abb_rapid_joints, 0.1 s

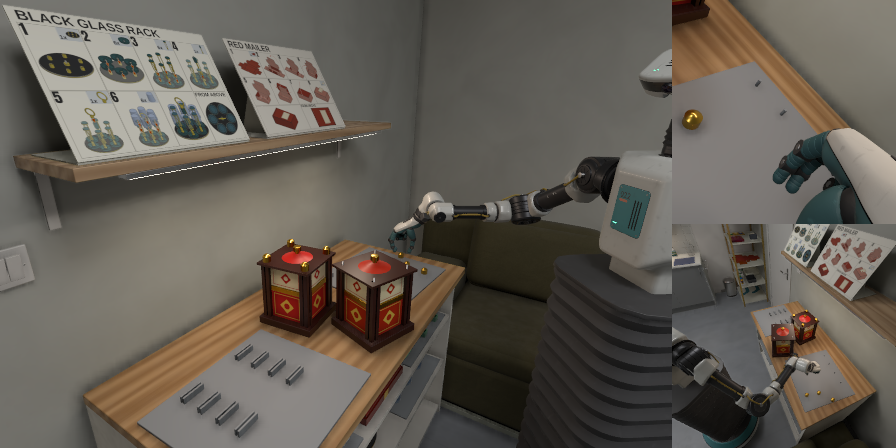R joints 2 57 88 41 -56 26, 446 -583 137, 0 1 -100, 92 -39 -1, 41, tips 15 19 124, 24 75 125, 6 74 125, -10 41 66, -22 39 60. Torso joints 443. Base. Camera 790 782 724, -5 -94 -33, -100 6 0
MoveAbsJ [1.5,56.7,87.8,41.5,-56.3,26.0], vmax, fine, tool0;
g_MoveTo 40.6;
Set_thumb [15.4,19.0,123.9];
Set_index [23.6,74.8,125.4];
Set_middle [6.4,74.4,124.8];
Set_ring [-10.1,40.6,65.9];
Set_little [-21.7,38.7,59.9];
Set_torso [442.8];
Set_base [0.0,0.0,0.0];

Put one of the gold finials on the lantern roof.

MoveAbsJ [0.1,58.2,78.4,47.8,-48.3,18.1], vmax, fine, tool0;
g_MoveTo 40.5;
Set_thumb [15.5,18.8,123.9];
Set_index [23.6,75.2,125.4];
Set_middle [6.4,73.7,124.8];
Set_ring [-10.2,40.6,65.5];
Set_little [-21.4,38.7,60.0];
